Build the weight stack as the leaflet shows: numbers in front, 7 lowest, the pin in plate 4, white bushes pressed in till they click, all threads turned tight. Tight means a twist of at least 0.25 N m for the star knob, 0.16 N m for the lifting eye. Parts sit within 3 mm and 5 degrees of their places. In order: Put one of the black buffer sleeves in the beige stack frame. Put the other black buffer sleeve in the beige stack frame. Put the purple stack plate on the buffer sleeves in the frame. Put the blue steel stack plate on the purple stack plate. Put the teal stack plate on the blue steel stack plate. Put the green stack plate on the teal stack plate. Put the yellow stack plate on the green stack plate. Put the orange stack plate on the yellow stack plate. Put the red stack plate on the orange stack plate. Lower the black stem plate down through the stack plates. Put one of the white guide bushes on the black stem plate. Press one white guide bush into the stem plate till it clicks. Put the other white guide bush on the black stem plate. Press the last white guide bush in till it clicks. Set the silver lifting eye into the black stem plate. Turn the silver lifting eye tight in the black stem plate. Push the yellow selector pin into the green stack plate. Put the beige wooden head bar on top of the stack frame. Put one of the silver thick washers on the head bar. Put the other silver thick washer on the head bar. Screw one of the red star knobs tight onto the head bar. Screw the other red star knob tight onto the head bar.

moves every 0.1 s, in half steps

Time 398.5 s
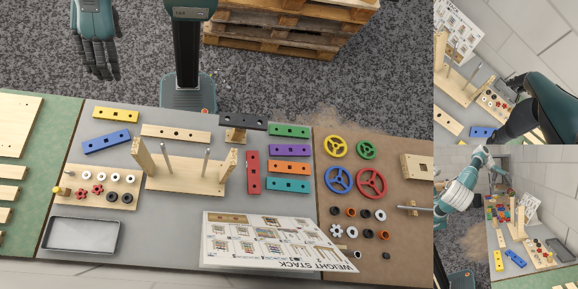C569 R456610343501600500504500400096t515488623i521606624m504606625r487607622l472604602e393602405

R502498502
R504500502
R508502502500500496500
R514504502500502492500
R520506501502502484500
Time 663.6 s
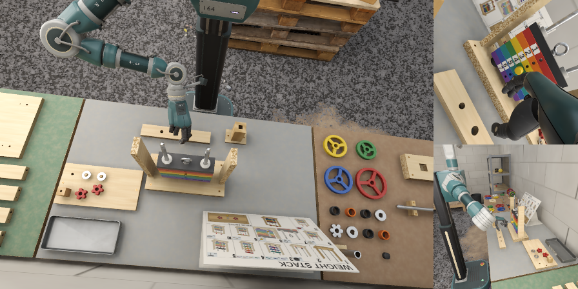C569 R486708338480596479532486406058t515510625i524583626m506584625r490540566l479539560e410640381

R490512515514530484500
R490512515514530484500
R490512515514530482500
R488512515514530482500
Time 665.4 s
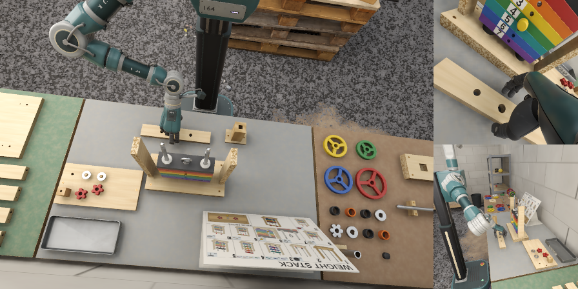C569 R482726345497600500490500401058t515510625i524583626m506584625r490540566l479539560e411647388

R502516502
hold
hold
Rt500503500i500498500m500497500
Rt500508500i500492500m500492500
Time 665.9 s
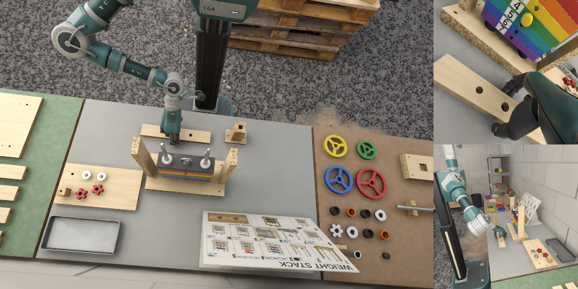C569 R482728345497600500490500401057t515510625i524583626m506583625r490540566l479539560e411648388

Rt500512500i500489500m500488500
Rt500511500i500488500m500488500
Rt500504499i500498499m500498499
Rt501516497i499494499m500495498r500500498l500500498
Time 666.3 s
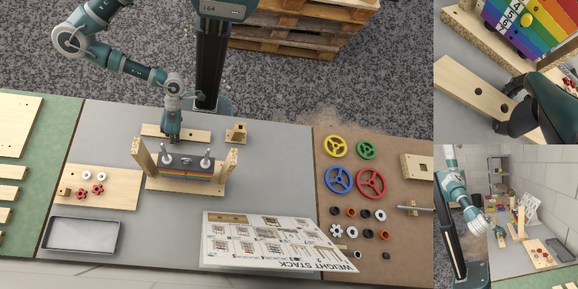C569 R482728345497600500490500401046t515514625i524576626m507576626r490540566l479539560e411648388

Rt502528493i498490497m499491496r500500497
Rt502530493i498486497m499487496l501500497
Rt503530492i499483496m499484495r500500497
Ri499483497r500500497l501501498
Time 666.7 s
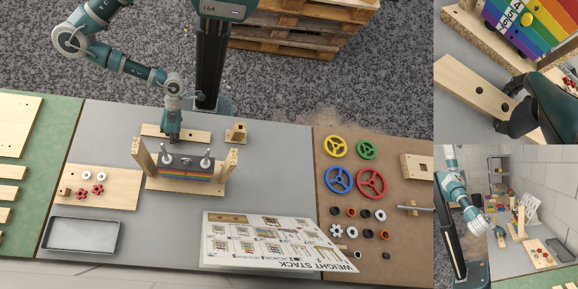C569 R482728345497600500490500401044t515517624i523576625m506576625r490540563l479540557e411648388

Rm500485496l500500498
Rr500500497l500500498
hold
R502496502r500501497l500501498
R502480502
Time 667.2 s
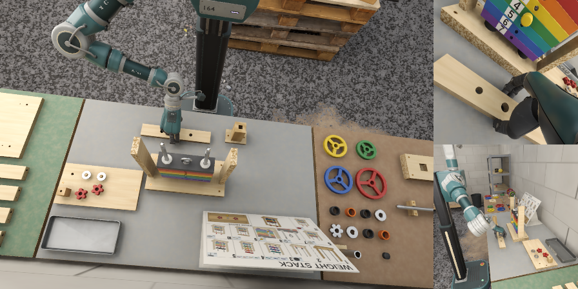C569 R482728345497600500490500401044t515517624i524576626m506576625r490540559l479540554e411648388

R502462500
R502448498r500501498l500501498e487476493
R504440496e487472489
R508428485e490472485
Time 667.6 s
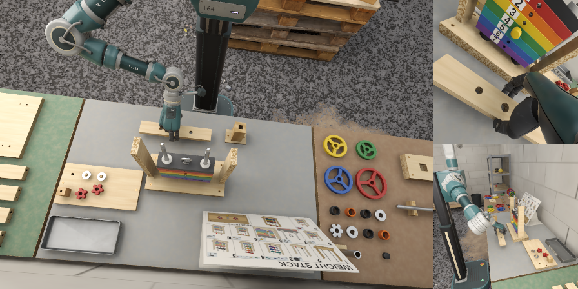C569 R482718344497600500490500401044t515517624i524576626m506576625r490541557l478542551e409644387

R513416476r499501499e494472479
R517404468e497468470
R518400466500500500500e500468466
R518398464e502464462
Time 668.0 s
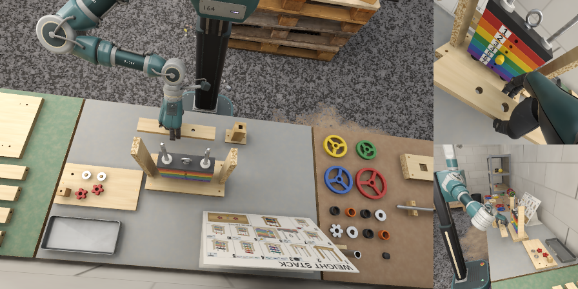C569 R485699338498600500489500401044t515517624i524576626m506576625r490542556l478542551e409638381

R518398464e505462459
R518396464e507460457
R520396466e511460454
R518398464e513458456
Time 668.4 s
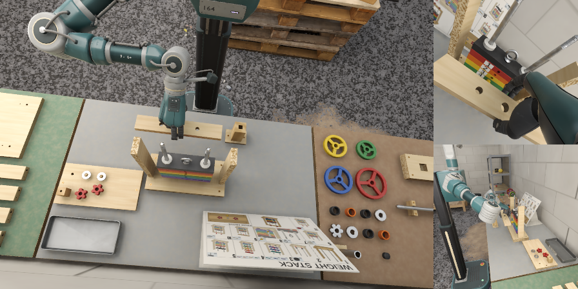C569 R488677330498600500489500401044t515517624i524576626m506576625r490542556l478542551e411630371

R518398464e515454456
R518398464e515454458
R520396464e517452458
R520396464e520448460
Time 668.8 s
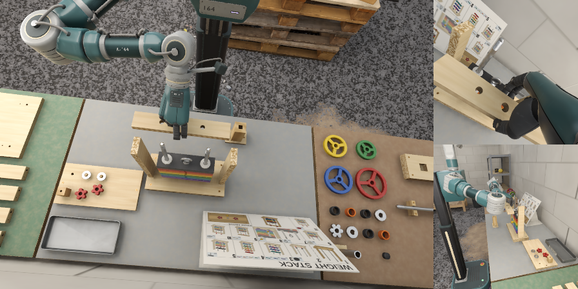C569 R492656321499600500489500401044t515517624i524576626m506576625r490542556l478542551e415620361

R518398462
R517406452
R513420440
R507450433498498500500
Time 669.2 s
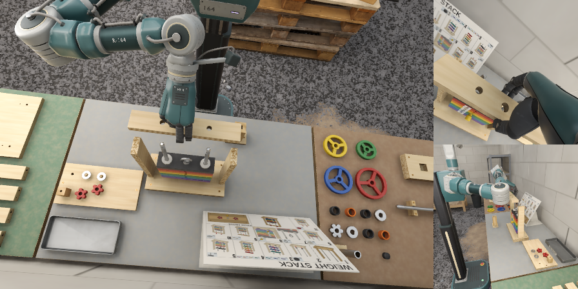C569 R495636311498600500489500401044t515517624i524576626m506576625r490542556l478542551e421610353

R501480434
R499508454
R502522480
R504518496
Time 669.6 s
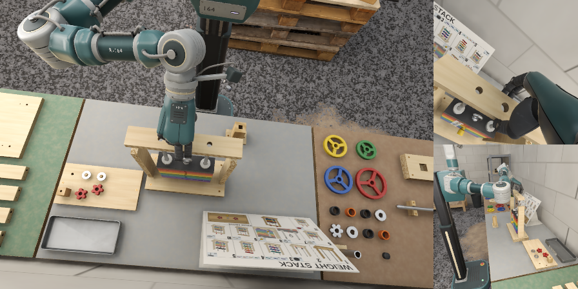C569 R495635301499600500490500400044t515517624i524576626m506576625r490542556l478542551e423610352

hold
hold
hold
R500506502502500500500
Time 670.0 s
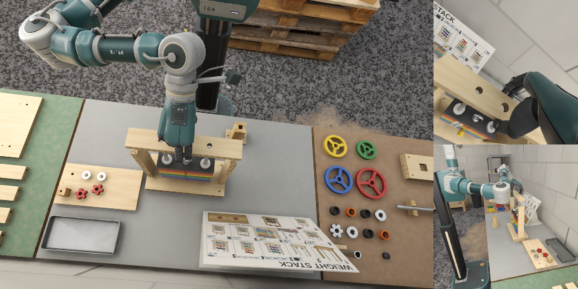C569 R495637300499600500490500400044t515517624i524576626m506576625r490542556l478542551e423611352

R500512502504500500500
R500516502
R502518502
R502522502e498508504
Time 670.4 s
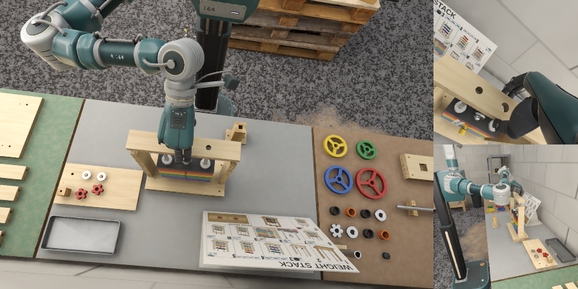C569 R494640300499600501490501400044t515517624i524576626m506576625r490542556l478542551e423613353

R502524502t501529493r500501500e498508504
R502526504e498508504
R502526504
R502522502500500500500
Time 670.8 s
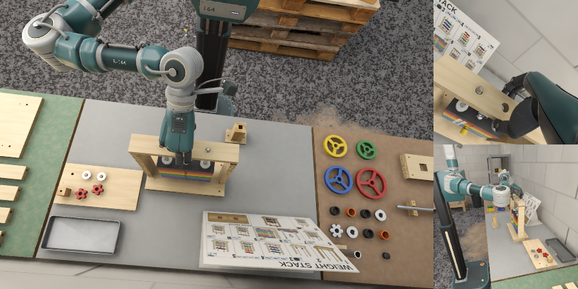C569 R494647300499600501490501401044t515517625i524576626m506576625r490543556l478542551e422615353

R502516502
hold
Rt503530492i499485497
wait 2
R502502502t501516497i499492499m500492498
Rt499500500i499500500m500499500
Rt500499500i500501500m500501500
Rt500499500i500502500m500502500
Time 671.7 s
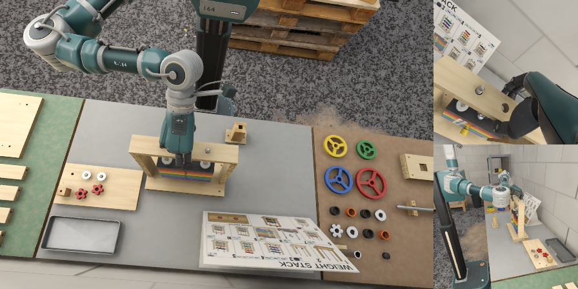C569 R494648300499600501490501401047t514515625i524577626m506577625r490543556l478542551e422616354

Rt500499500i500502500m500502500
Rt500498500i500503500m500503500
Rt500493500i500506500m500506500r500499504l501498502
Rt500495500i500504500m500505500l501497503
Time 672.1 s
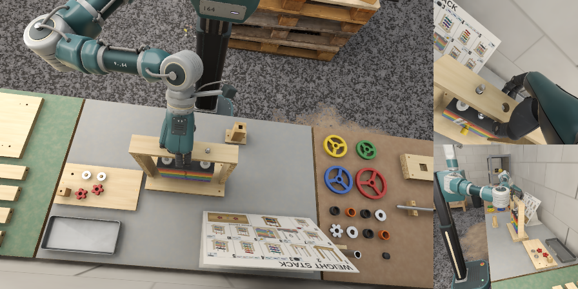C569 R494649300499600502490502401054t514512625i524581626m507581625r490543557l478541552e422616354

Rt501498500m500502500r500498507l500498505
hold
R502488504r500501503l501500503
R502470502t500501500r500500502l501500502
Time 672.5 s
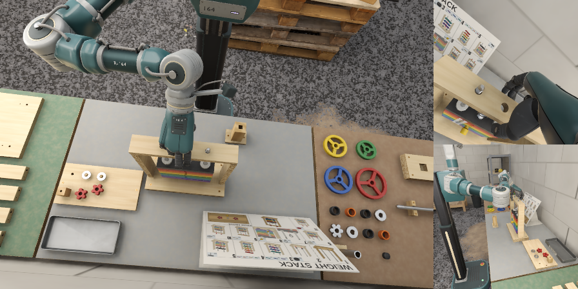C569 R494647300499600502490501401058t515510625i524583626m507583625r490541564l479539557e422616354

R484456504t500505500i500495500m500495500r500499503l501500503
R455456509
R425462514t500504500i500495500m500495500
R407474516t500504500i500495500m500495500
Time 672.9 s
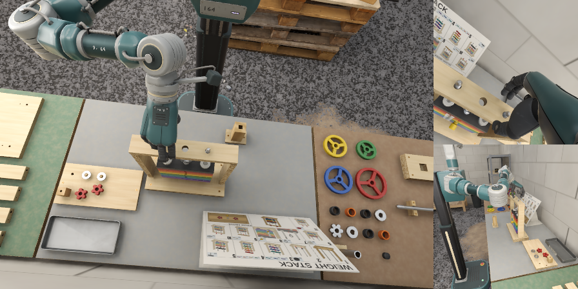C569 R485639301499600502490501400049t515514625i524578626m507578625r490540566l479539559e416612359

R399484515t500504500e429486582
R397494514t500504500
R398506509t500504499i500497499m500498499r500500499
R400524505t500510498i499494499m500495498r500500497l500500498
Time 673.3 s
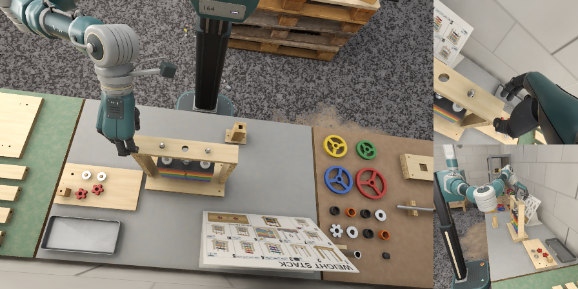C569 R460639304499600502490502400039t515520624i524573625m506574625r490540566l479539559e402610376

R403540499498500500500t500501500i500501500m499500500r500501500l500500501
R411554496m500502501r500500501l500500501
R419564493i500503500
R422570491i500501500
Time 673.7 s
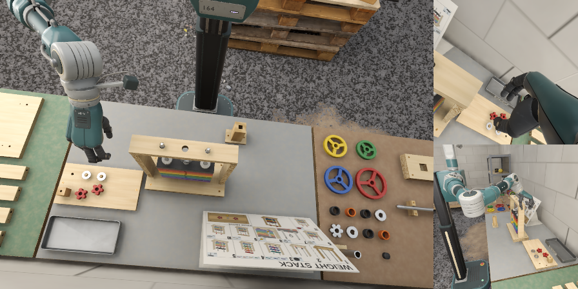C569 R441651303499600501490501400039t515520624i523574625m506575625r490540566l479539560e396612392

R425574492
R429578494498502502500
R433580495
R437584497
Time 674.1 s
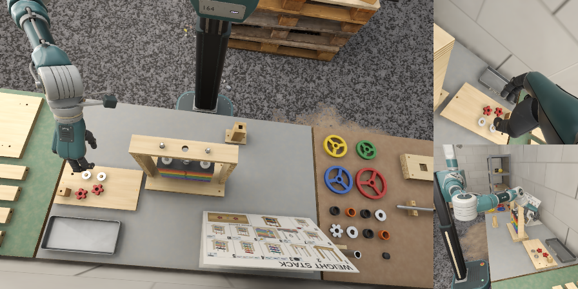C569 R425668302498600501490501401040t515520624i524575625m506575625r490540566l479539560e394614400

R439586499e498504514
R443588498498500500500
R447590498
R450594500
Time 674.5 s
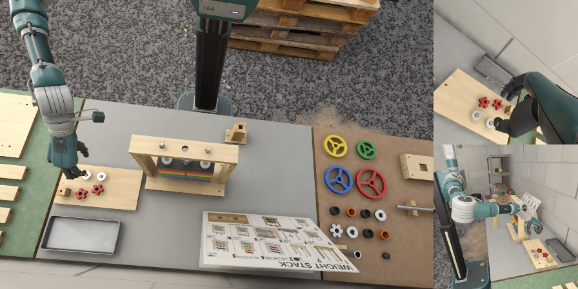C569 R413687301498600501490500400040t515520624i524575625m506575625r490540566l479539560e394616401

R450592500
R448590502
R456586501
R470580501
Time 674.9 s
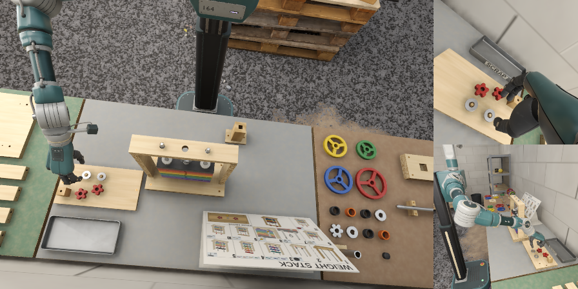C569 R402706301498600501490500400040t515520624i524575625m506575625r490540566l479539560e396622399

R484566502
R494550503
R500530502
hold
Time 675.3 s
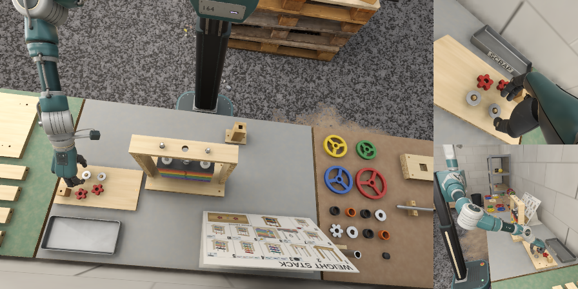C569 R401716301498600500490500400040t515520624i524575625m506575625r490540566l479539560e398627397

R502500502
hold
hold
R504510502
R506520503
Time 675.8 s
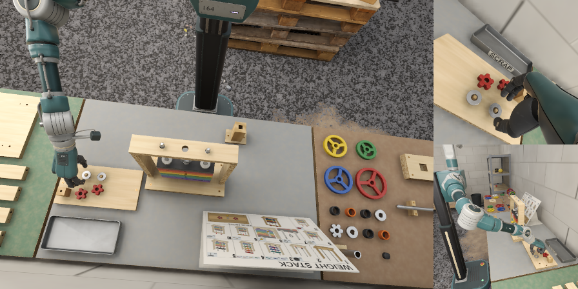C569 R401717301498600500490500400040t515520624i524575625m506575625r490540566l479539560e398628396

R506526503
R504524502
R502522502
R502520504
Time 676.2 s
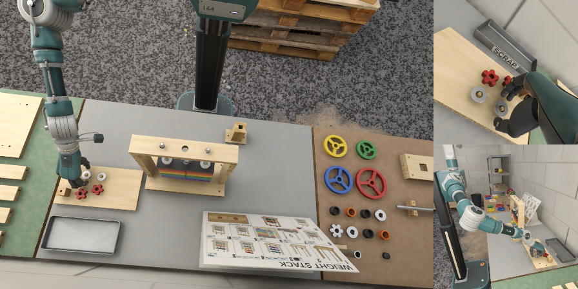C569 R401723301498600500490500400040t515520624i524575625m506575625r490540566l479539560e400631395

hold
R502502502
hold
R504498502t500503500i500498500m500497500
Rt500509500i500492500m500491500
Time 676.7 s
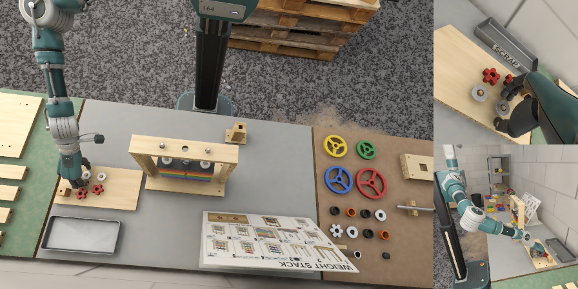C569 R401724301498600500490500400039t515520624i524574625m506574625r490540566l479539560e400632394

Rt500511500i500488500m500488500
Rt500503500i500499500m500498500r500500499l500500499
Rt500507498i500499499m500498498r500500498l500500498
Rt501513496i499497499m499495497r500500497l501500497
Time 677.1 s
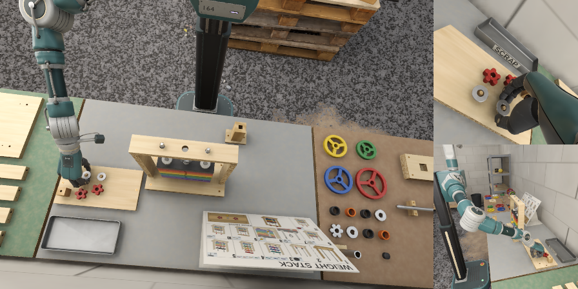C569 R401724301498600500490500400027t515527625i524568625m507569626r490540565l478539559e400632395

Rt501513496r500500497
Rt500512497i499494499m500492498r500500497l501501497
Ri499493498m500491497r500500497
Rr500500497l501501498
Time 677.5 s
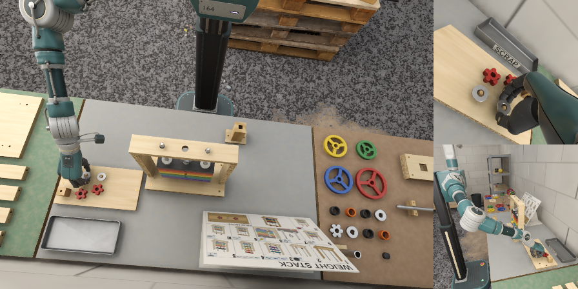C569 R401724301498600500490500400023t515529624i523566625m506568625r490540562l479540555e400632395

Ri500495498r500500497l500500498
hold
Rt501513497i500496499m500493498r500501497l500500498
hold
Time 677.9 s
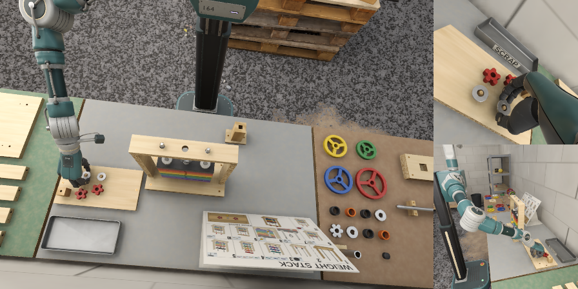C569 R401724301498600500490500400023t515528624i524566624m506567625r490540559l479540553e400632395

hold
R504496502m500492497r500501499l500501499
hold
hold
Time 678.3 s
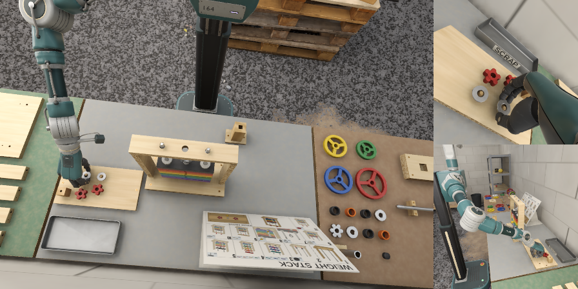C569 R401724301498600500490500400023t515529624i524566625m506568625r490541557l478541552e400632395

R502498504r499501499l500501499
R502488504
R506468503e492482501
R516442502e487470508
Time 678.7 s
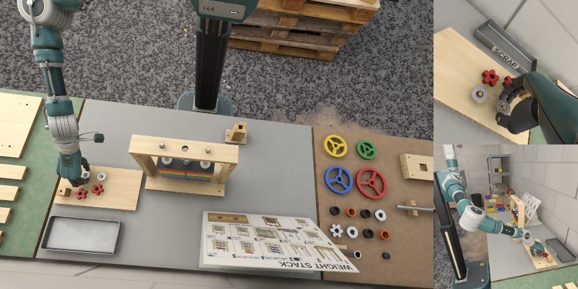C569 R401721301498600500490500400023t515529624i524566625m506568625r490542556l478542551e399630395

R533422504
R545410507
R553402506
R557400506
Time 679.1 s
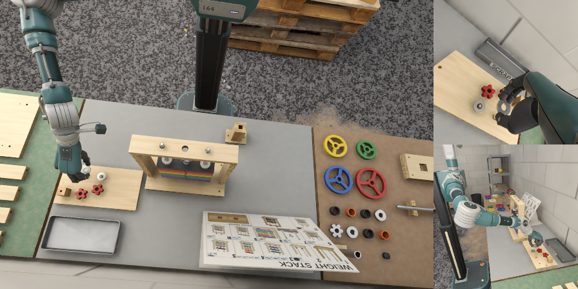C569 R409703302497600500490500401023t515529624i524566625m506568625r490542556l478542551e396622400

R557400506
R557400506
R557400506
R557400506
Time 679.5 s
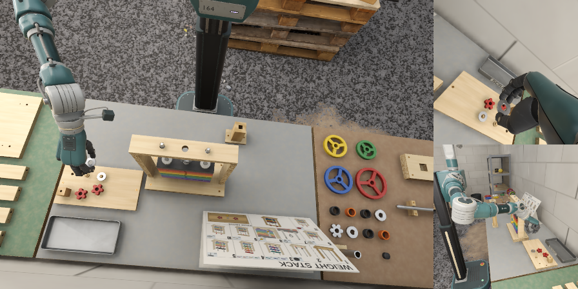C569 R420685302497600500490500401023t515529624i524566625m506568625r490542556l478542551e394617402

R557400506
R557400506e500478484
R559400505
R563404505
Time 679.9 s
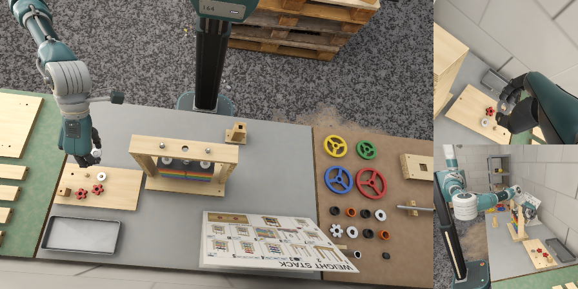C569 R433661303498600500490499401023t515529624i524566625m506568625r490542556l478542551e394613399

R569410504
R579418503
R589426502
R597436499
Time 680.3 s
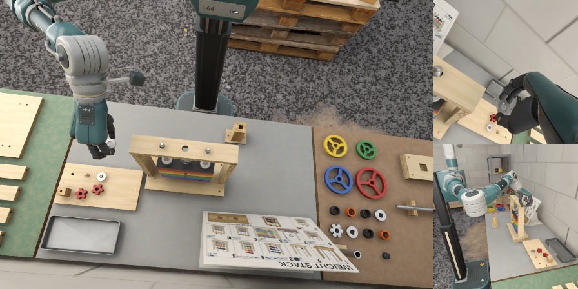C569 R449643303498600500490500401023t515529624i524566625m506568625r490542556l478542551e398612387

R602448499e537490417
R606460496e545490414
R610474496e553494414
R614484495e565498412
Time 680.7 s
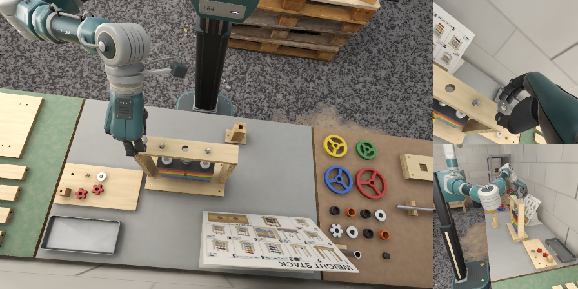C569 R471635302498600500490500401023t515529624i524566625m506568625r490542556l478542551e407610369

R616492495e569500416
R616496493e576498421
R614498493e582500426
R608500494500500498500e578500439
